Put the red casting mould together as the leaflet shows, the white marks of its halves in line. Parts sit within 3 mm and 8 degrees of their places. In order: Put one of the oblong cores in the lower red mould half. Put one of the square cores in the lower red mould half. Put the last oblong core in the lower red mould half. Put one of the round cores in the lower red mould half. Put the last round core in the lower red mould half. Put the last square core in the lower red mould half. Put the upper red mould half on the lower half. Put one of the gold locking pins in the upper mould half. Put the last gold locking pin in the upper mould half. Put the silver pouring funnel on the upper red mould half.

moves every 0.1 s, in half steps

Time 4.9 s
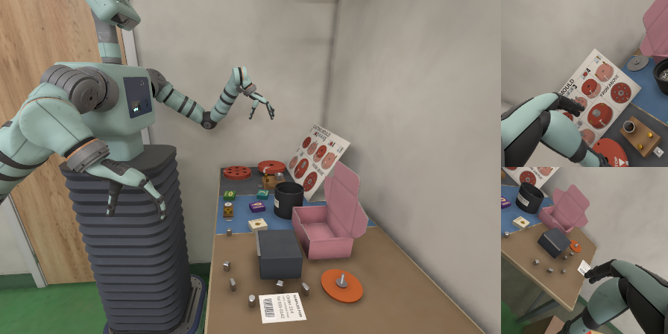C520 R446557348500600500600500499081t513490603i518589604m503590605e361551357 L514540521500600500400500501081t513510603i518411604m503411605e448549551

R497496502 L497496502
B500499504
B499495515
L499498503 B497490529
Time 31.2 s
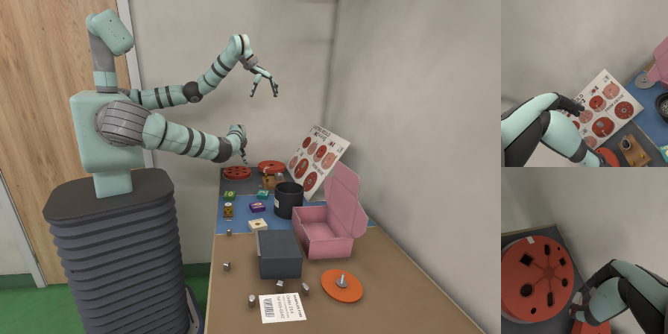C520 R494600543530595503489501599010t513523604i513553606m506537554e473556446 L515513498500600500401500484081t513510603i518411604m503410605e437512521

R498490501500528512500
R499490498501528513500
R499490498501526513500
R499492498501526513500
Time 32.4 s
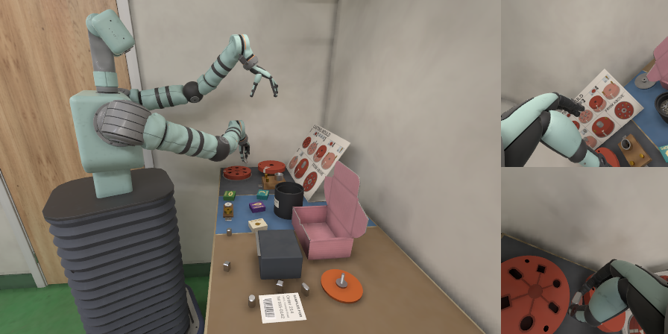C520 R495597542499600500550501587010t513523604i513553606m506537554e471556449 L515513498500600500401500484081t513510603i518411604m503410605e437512521

R498502497506526510500t500507499
R498502497508526509500
R498502497510526510500e501506497
R501502497509528508500
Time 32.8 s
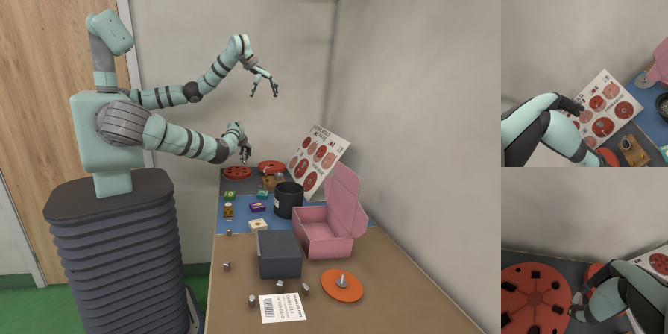C520 R494598542492600506565500576010t513522605i513553605m506537554e470558448 L515513498500600500401500484081t513510603i518411604m503410605e437512521

R500502496508528509500
R498502497509526508500
R498500497511526507500
R498500497511526507500
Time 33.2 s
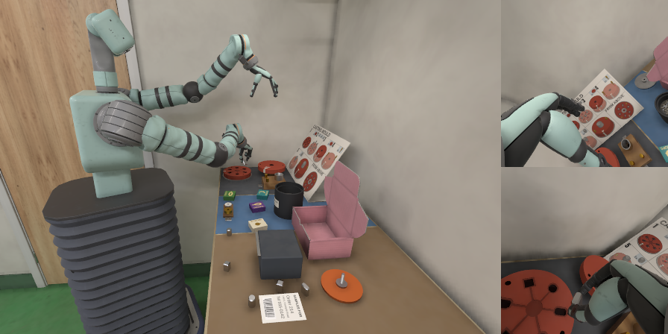C520 R495599542488598515579500561010t513523605i513553605m506537554e469561447 L515513498500600500401500484081t513510603i518411604m503410605e437512521

R498504497511528507500
R498502497511528507500
R497502495513526507500
R497502495512526505500
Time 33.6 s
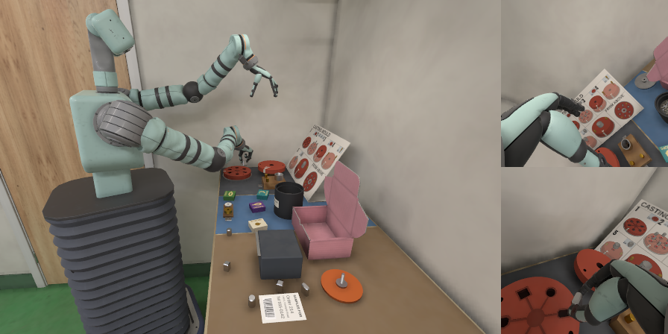C520 R495601542487595529591501541010t513522605i513553605m506537554e467565446 L515513498500600500401500484081t513510603i518411604m503410605e437512521

R496502498512526505500
R496502498511524503500
R498500497507516501500
R499498498503506501500
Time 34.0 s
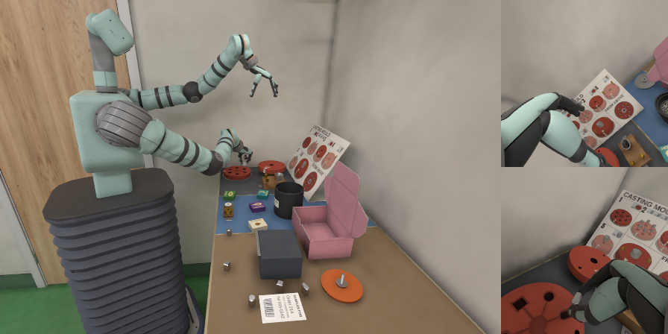C520 R495601542489592537596500527010t513522605i513553605m506537554e465568445 L515513498500600500401500484081t513510603i518411604m503410605e437512521

hold
R497496499
R497496499500502500500
R496498498505510502500
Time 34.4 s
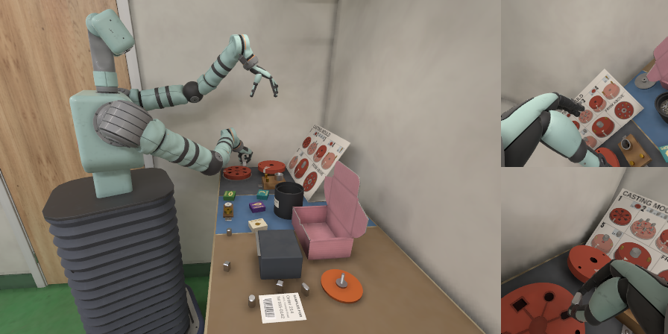C520 R495601542490592537597501525010t513522605i513553605m506537554e464568446 L515513498500600500401500484081t513510603i518411604m503410605e437512521

R495500496512520500500e496510498
R495502496514526501500e499506498
R498504497513528502500e500500500
R496502498513528502500e499498503
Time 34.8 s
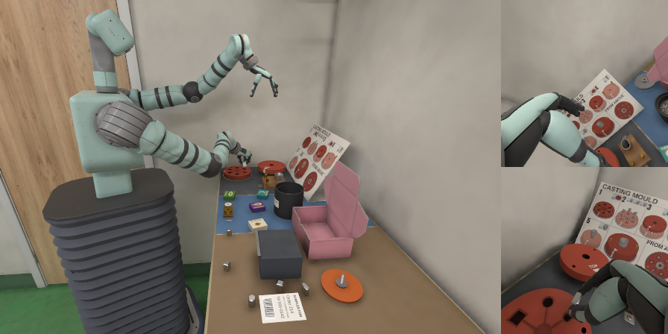C520 R494602542496588547600501508010t513522605i513553605m506537554e464570445 L515513498500600500401500484081t513510603i518411604m503410605e438512521

R496502498513526499500e499498503
R495502496513526499500e498496505
R495502496513528499500e498494508
R496504498512528498500e495494512
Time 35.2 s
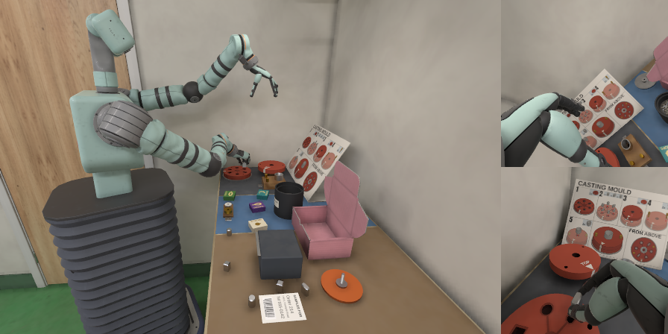C520 R494603542507583556599501487010t512522605i513553605m506537554e463569446 L515513498500600500401500484081t513510603i518411604m503410605e438512521

R496504498512526498500e492494514
R495502498512524498500e492492514
R495502498511524496500e491488517
R496502498509522495500e492488518
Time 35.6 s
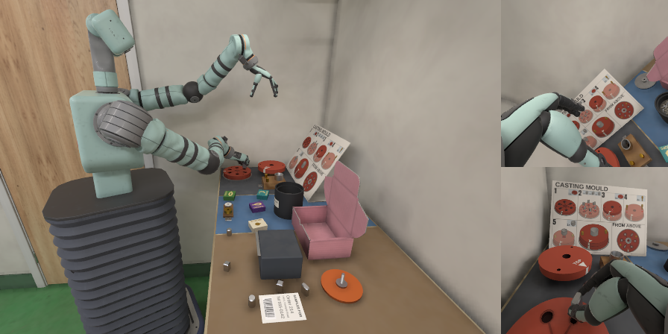C520 R494605542522576561594501466010t512522605i513553605m506537554e462568448 L515513498500600500401500484081t513510603i518411604m503410605e437512521

R496504498507518496500e494488517
R497510499506512499500
R497516499504508500500e493492511
R496516498
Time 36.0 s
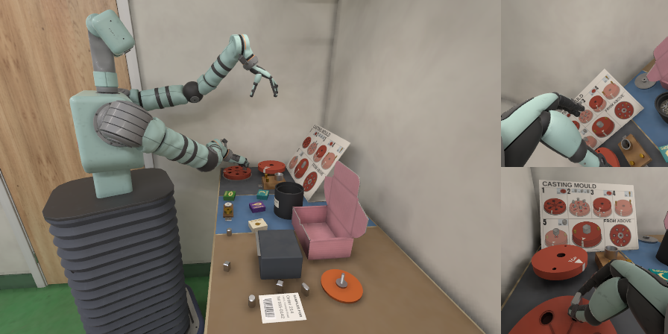C520 R494608542528573562591501458010t512522605i513553605m506537554e460566451 L515513498500600500401500484081t513510603i518411604m503410605e438512521

R498512497
R498506497
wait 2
Rt501508498i501493498
hold
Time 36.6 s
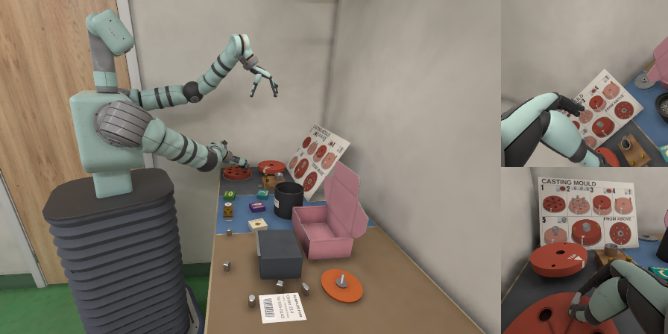C520 R494610542528574562591501458010t512522605i513553605m506537554e459567451 L515513498500600500401500484081t513510603i518411604m503410605e438512521

R499498498502500499500
R500500500504502500500
R499502498504502500500e491506500
R499502498502500499500e493508499
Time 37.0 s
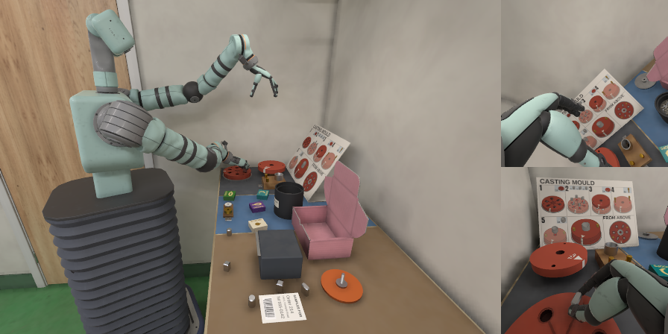C520 R494611542529572563590502457010t513523605i513553606m506537554e459568451 L515513498500600500401500484081t513510603i518411604m503410605e437512521

R497504499e497502502
R497504499e497500502
R499504498e495498503
R498506497
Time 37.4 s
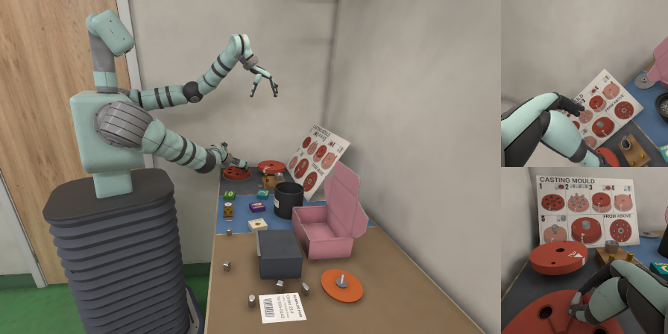C520 R495612542529572563590502457010t513523605i513553606m506537554e458568451 L515513498500600500401500484081t513510603i518411604m503410605e438512521

R498506497
R499506498
hold
hold
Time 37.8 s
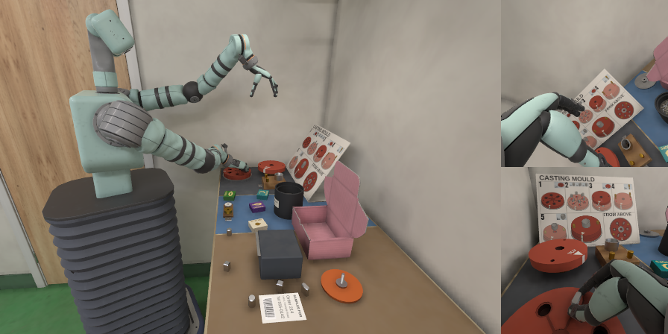C520 R494614542529572563590501457010t513523605i513553605m506537554e457568452 L515513498500600500401500484081t513510603i518411604m503410605e438512521

Rt501507499i501494499
Rt500502500i500498500
Rt500499500i500501500
Rt500499500i500501500
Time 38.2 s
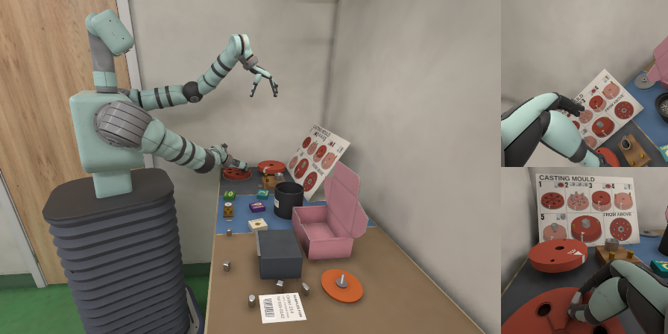C520 R494614542529572563590501457011t513522605i513554606m506537554e457568452 L515513498500600500401500484081t513510603i518411604m503410605e438512521

Rt500498500i500502500
Rt500498500i500503500
Rt500494500i500508500m500500501
Rt500495499i500508499m500500503
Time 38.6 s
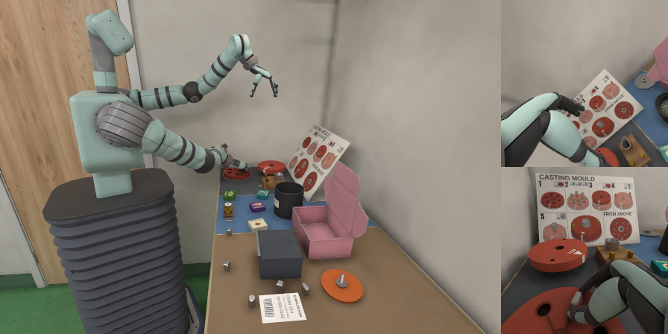C520 R495614542529572563590502457015t513519605i513557606m506537554e457568452 L515513498500600500401500484081t513510603i518411604m503410605e438512521

Rt500498500m500499506
Ri500502500m500499506
Rm500500505
Ri500499500
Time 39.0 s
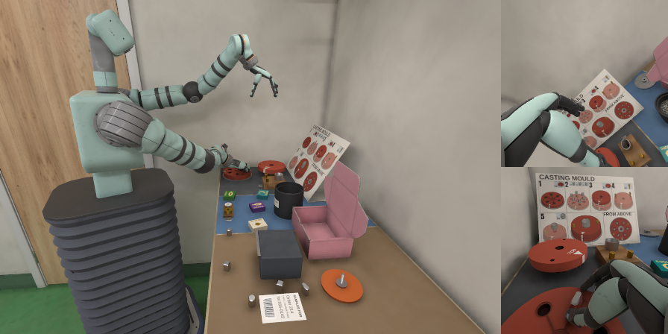C520 R495614542529572563590502457020t513517605i513562605m506536560e457568452 L515513498500600500401500484081t513510603i518411604m503410605e438512521

Ri500499500m500500502
hold
hold
R496482498t500502500i500499500
R498462497t500507499i500495499m500500499
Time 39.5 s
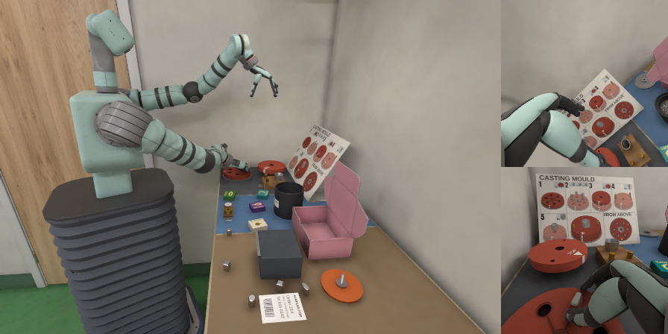C520 R494613542529572563590501457019t513517605i513561605m506536562e457568451 L515513499500600500401500484081t513510603i518411604m503410605e438512521

R500444491t500503500i500498500m500501500e525492488
R501434481498500501500t500505499i500496499e535490480
R504430459494498501500t500509498i501492498m500500498e529512463
R508428433492498502500t500499500i500500501m500500501e522530446
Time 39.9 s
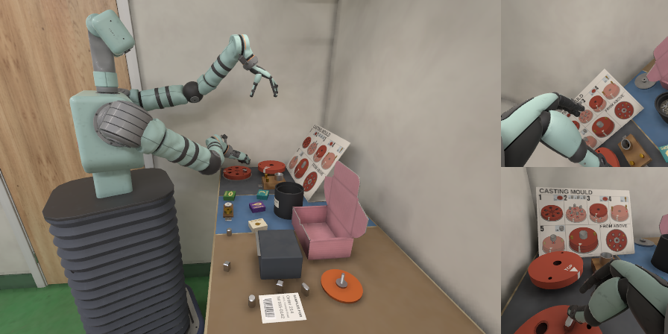C520 R495600537527574562591501458011t513523604i513556604m506537562e464569446 L515513499500600500401500484081t513510603i518411604m503410605e438512521

R511440413490500503500i500502501e522534437
R512456404489500504500e520532434
R513472401489500504500e514534432
R514480398489500504500e507532432
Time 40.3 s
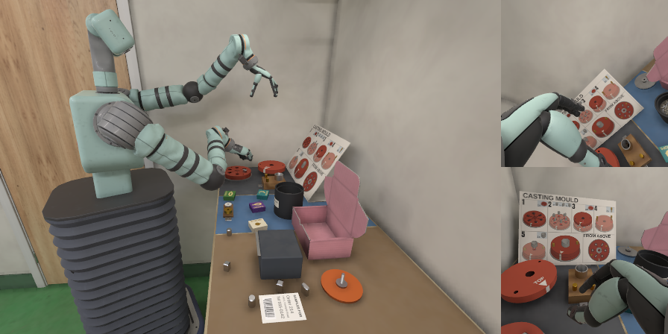C520 R498590516524579556591501459014t513521604i513558605m506537563e468577431 L515513498500600500401500484081t513510603i518411604m503410605e437512521

R513488396487498505500
R513492396487498505500e480542436
R513496396487500505500e466548444
R513498396487500505500e460544449
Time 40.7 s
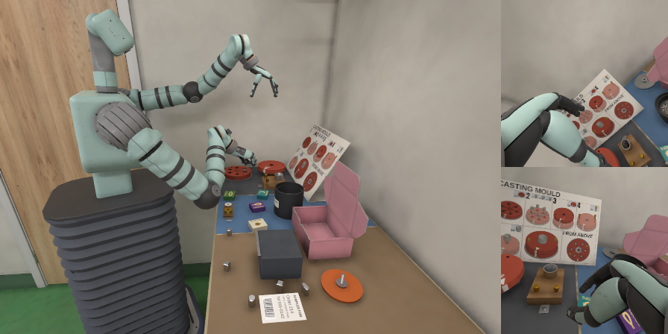C520 R501588493520585549592501460014t513521604i513558605m506537563e464586416 L515513498500600500401500484081t513510603i518411604m503410605e438512521

R513498396487500505500
R512500395486500503500
R513500396486500503500e488514433
R513500396487500505500e490508434
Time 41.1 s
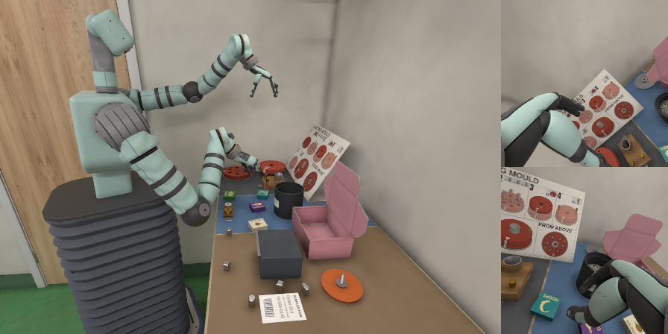C520 R504588473517589542592501461014t513521604i513558605m506537563e459592402 L515513498500600500401500484081t513510603i518411604m503410605e438512521

R513498396487500505500e488504433
R512498395487500505500e488500431
R511498397487498505500e489496428
R511498397487498505500e491490423
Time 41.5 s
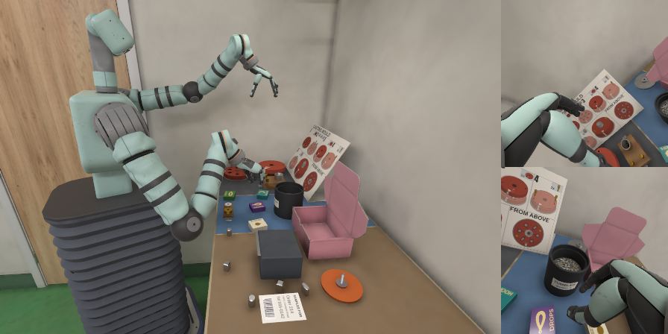C520 R507588449513593535592501462015t513520604i513558605m506537563e456592386 L515513498500600500401500484081t513510603i518411604m503410605e438512521

R511498397487500505500e495476413
R511498397487500505500e491470411
R511496397487498505500
R512496399488498502500
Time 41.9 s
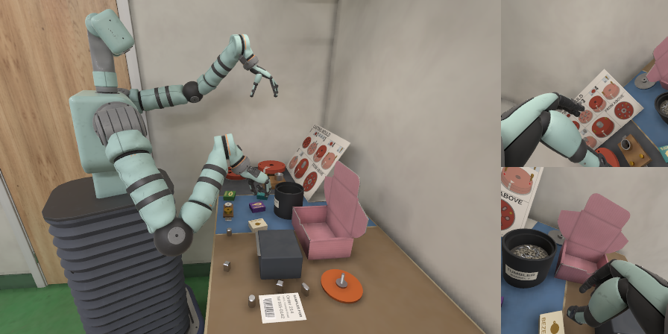C520 R510588422509597525593501463015t513520604i513558605m506537563e453586366 L515513498500600500401500484081t513510603i518411604m503410605e437512521

R512496399488500502500
R509496398487500505500
R509498398487498505500
R512500399486498503500
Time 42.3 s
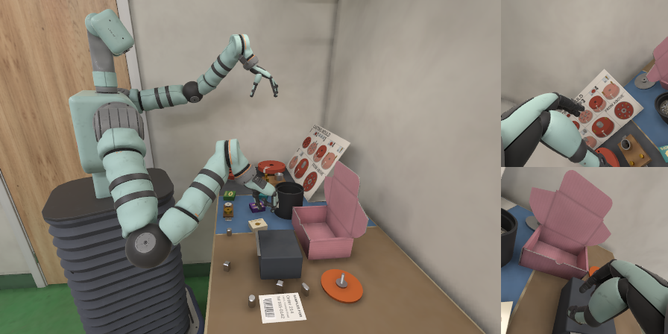C520 R513588402506598517593501464015t513520604i513558605m506537563e445579350 L515513498500600500401500484081t513510603i518411604m503410605e437512521

R512502399486500503500
R510508400488500502500
R508516401488500502500
R509524403489500504500
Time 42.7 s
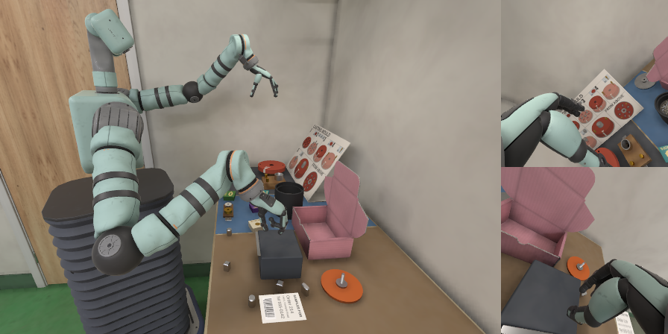C520 R516590379503600508594500465015t513520604i513558605m506537563e436574341 L515513498500600500401500484081t513510603i518411604m503410605e437512521

R507536415490498503500
R506546433491500500500
R504550454494500501500
R500546472496500500500
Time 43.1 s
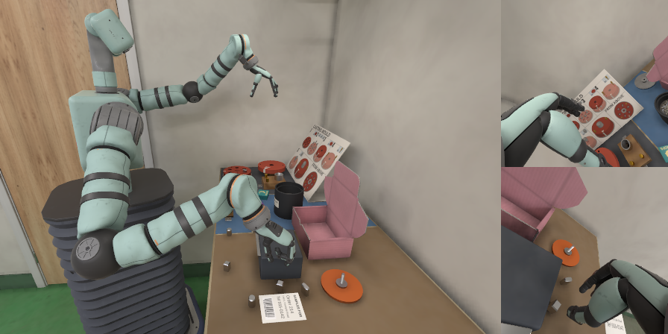C520 R518601360500600501594501466015t513520604i513558605m506537563e429574340 L515513498500600500401500484081t513510603i518411604m503410605e437512521

R498538488
R498526497
R497512499
hold
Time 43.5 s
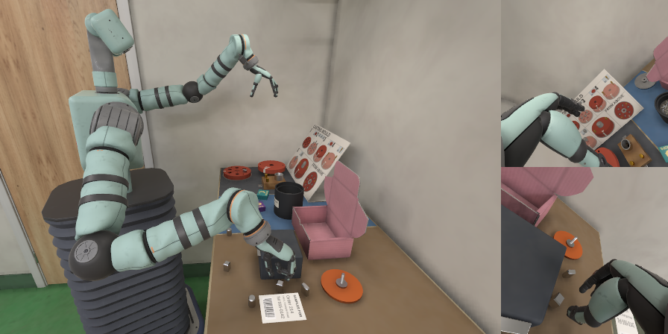C520 R518608358500600500594500466015t513520604i513558605m506537563e427576341 L515513498500600500401500484081t513510603i518411604m503410605e437512521

hold
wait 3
R498494504
hold
hold
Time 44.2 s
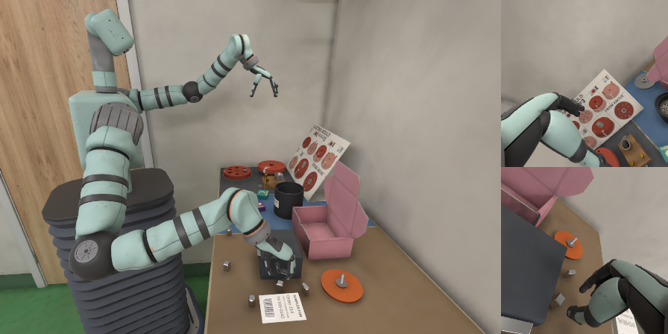C520 R518608358500600500594500466015t513520604i513558605m506537563e427577341 L515513498500600500401500484081t513510603i518411604m503410605e437512521

hold
R502498508
R506502515500502500500
R506516515500504500500
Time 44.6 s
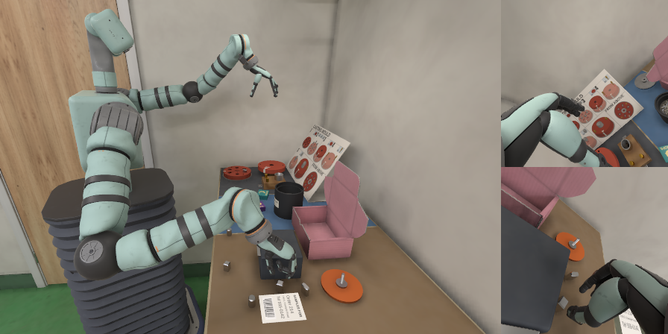C520 R519609360500600500594500465015t513520604i513558605m506537563e428577342 L515513498500600500401500484081t513510603i518411604m503410605e437512521

R503528510500504500500
R499532507
R498530504500502500500t500503500i500497500
R497520499t500505500i500495500
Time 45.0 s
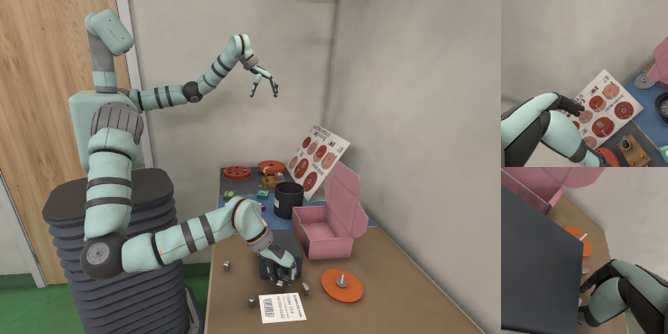C520 R520616361500600500593500463013t513521604i513557605m506537563e428580345 L515513498500600500401500484081t513510603i518411604m503410605e437512521

R497512499t500505500
Rt500505500i500495500
Rt499504500i500495500
Rt499504500i500495500
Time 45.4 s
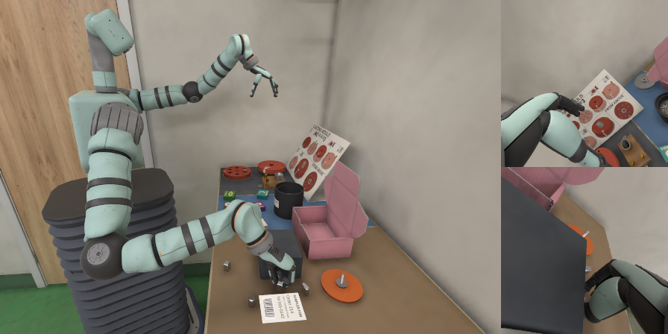C520 R520618361500600500593500463005t513526605i513552606m506537563e428581345 L515513498500600500401500484081t513510603i518411604m503410605e437512521

R497498499t499500500
Rt501504499i501496499m500500499
Rt501508497i501492497m500500497
Rt502512496i502490496
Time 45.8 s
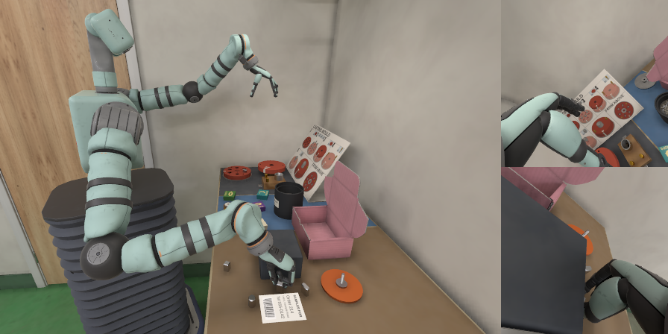C520 R520618361500600500593500463004t513527604i513550605m506537561e428581345 L515513498500600500401500484081t513510603i518411604m503410605e437512521

Rm500500497
R497488502t501512497i502490497m500500497
R497472502
R498452504t501511497m500500497
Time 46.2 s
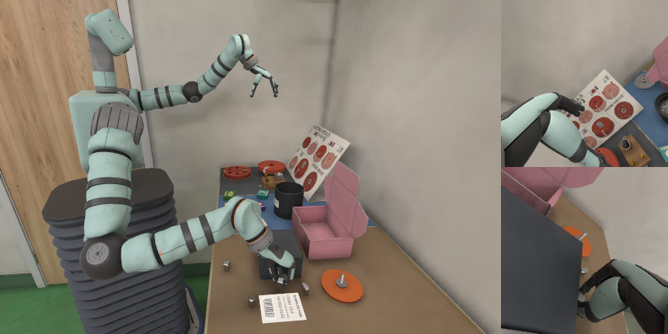C520 R520614361500600500593500463003t513528604i514551606m506537558e428580345 L515513498500600500401500484081t513510603i518411604m503410605e437512521

R497432506500498500500
R494418515500494500500
R491406528500490500500i501488496m500500498
R487406546500488500500
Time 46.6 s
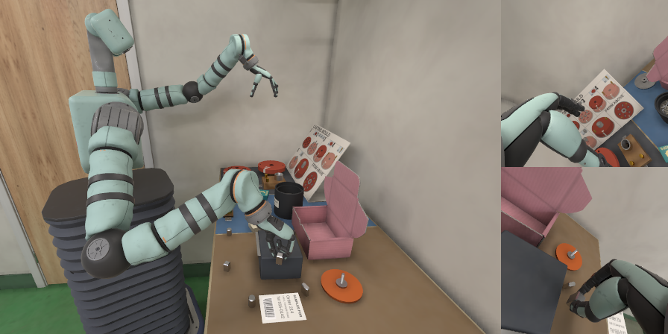C520 R519596366500600500595500468003t513528604i513551606m506537556e432576342 L515513498500600500401500484081t513510603i518411604m503410605e437512521

R482418565500486500500
R478438583500484500500i502489496m500500498
R474460597500484500500
R471478604501484502500
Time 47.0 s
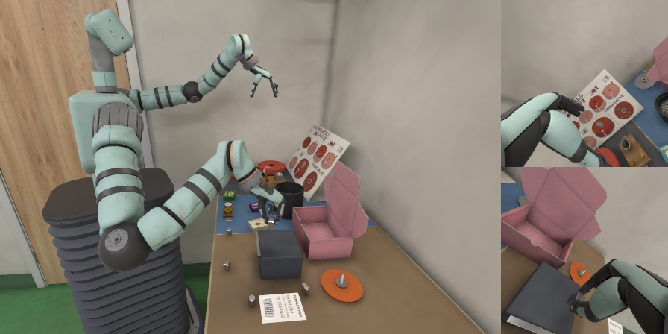C520 R515585382500600499597499478003t513528604i513550605m506537554e441571341 L515513498500600500401500484081t513510603i518411604m503410605e437512521

R470488606501484502500e552500523
R472494605503484501500e554506534
R472496605503484501500e557506539
R470496609502484499500e562506548
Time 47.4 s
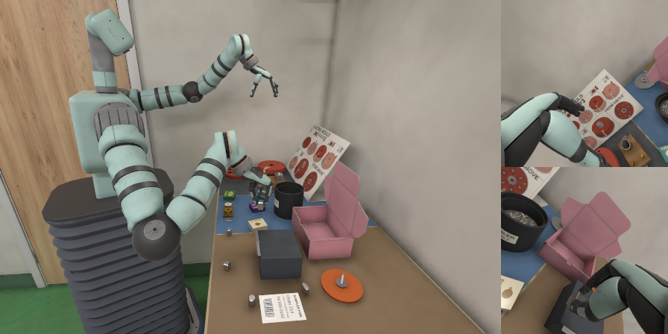C520 R508584408500600499600500491003t513528604i513550605m506537553e453571348 L515513498500600500401500484081t513510603i518411604m503410605e437512521

R470498609502484499500e563508559
R471498608501484502500e562510569
R471496608501484502500e558510578
R470494609503484501500e561494576
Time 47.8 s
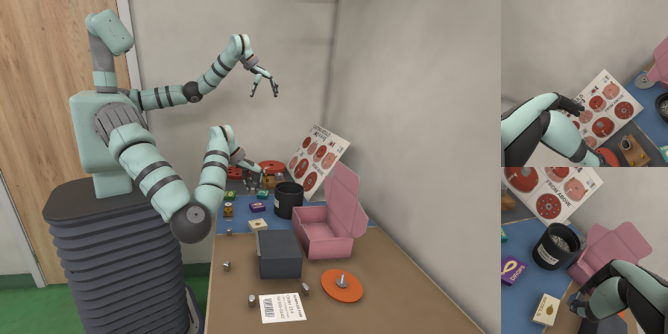C520 R502584431500600499600500503003t513528604i513550605m506537553e467573362 L515513498500600500401500484081t513510603i518411604m503410605e437512521

R470494609503484501500e571470568
R470496609501484502500e569464574
R469496607501484502500e558466582
R469496607503484501500e544478590
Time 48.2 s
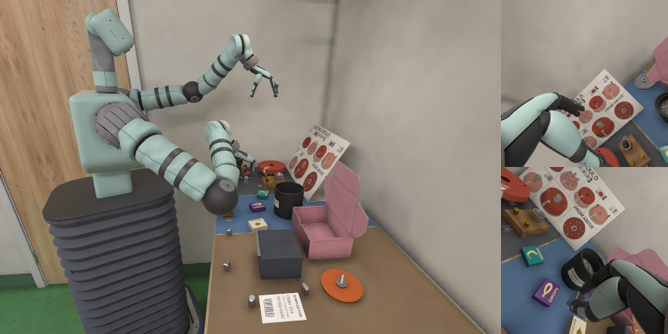C520 R497585452500600499599500513003t513528604i513550605m506537553e481566379 L515513498500600500401500484081t513510603i518411604m503410605e437512521

R469496607503484501500e536480592
R469496607503484501500e523488597
R469494607501484502500e506502600
R469496607500484500500
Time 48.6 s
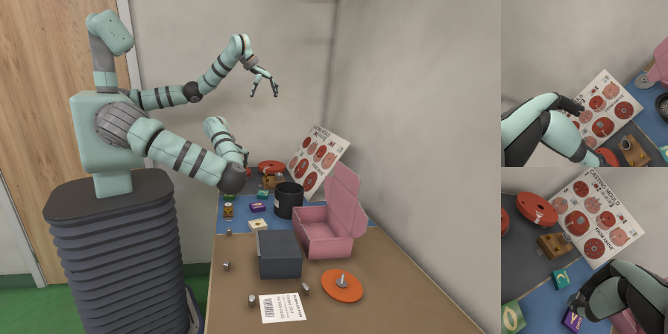C520 R491584478500600499596501526003t513528604i513550605m506537553e486563401 L515513498500600500401500484081t513510603i518411604m503410605e438512521

R469496607502484499500
R469496607503482501500
R469496607503482501500
R469496607502484499500
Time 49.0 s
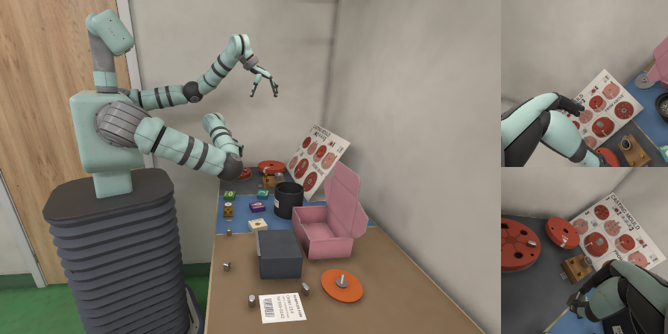C520 R485584499499600499593501537003t513528604i513550605m506537553e483563422 L515513498500600500401500484081t513510603i518411604m503410605e438512521

R469496605502484499500
R469498605503484498500
R470500606503484498500
R471510604503484501500
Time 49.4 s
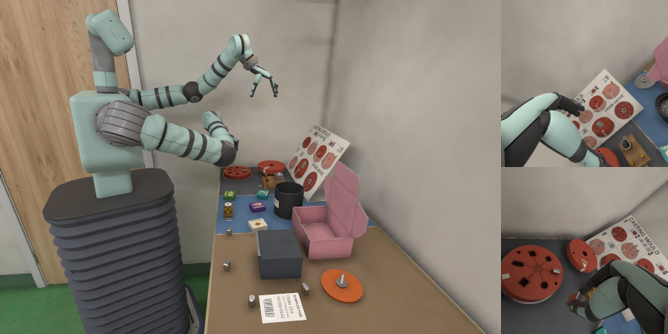C520 R479585522500600499588500547003t513528604i513550605m506537553e477558441 L515513498500600500401500484081t513510603i518411604m503410605e438512521

R472528596503484501500
R476550580502486499500
R483568555503490498500e466496538
R488570532503494498500e482494521
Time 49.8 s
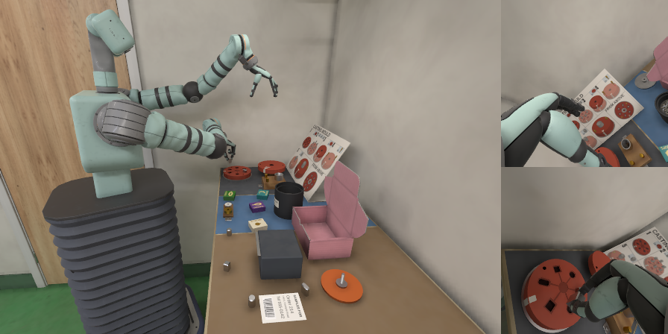C520 R474598540500600499583501556003t513528604i513550605m506537553e468555453 L515513499500600500401500484081t513510603i518411604m503410605e438512521

R494564515e489496513
R498552504503498501500e494496506
R498536501e498492505
R499520498e500492504
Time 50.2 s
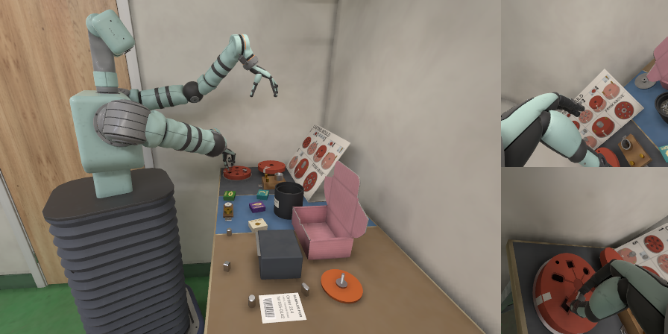C520 R474609542500600500582500557003t513528604i513550605m506537553e466553455 L515513498500600500401500484081t513510603i518411604m503410605e438512521

hold
R499498498
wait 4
R498496497
hold
